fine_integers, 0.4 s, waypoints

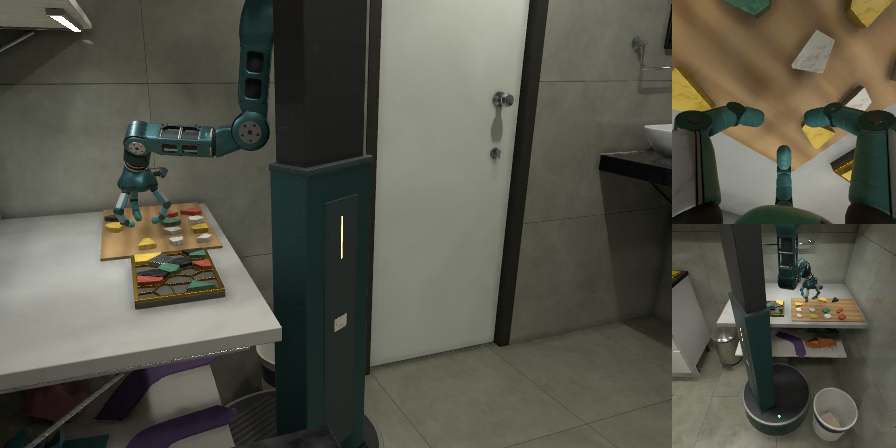R 351 171 51, -1 -1 -100, -95 32 0, 50, tips 0 -33 139, 29 17 138, -29 17 138. Base. Camera -887 925 470, 59 -75 -29, -78 -62 1
35127,17069,5140,18237,-25480,25,5009,0,-3314,13850,2875,1660,13763,-2919,1685,13769,0,0,0

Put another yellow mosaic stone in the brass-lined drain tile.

46946,17054,4624,15498,-27294,86,5071,0,-3306,13855,2908,1659,13774,-2865,1634,13761,9,-8,4
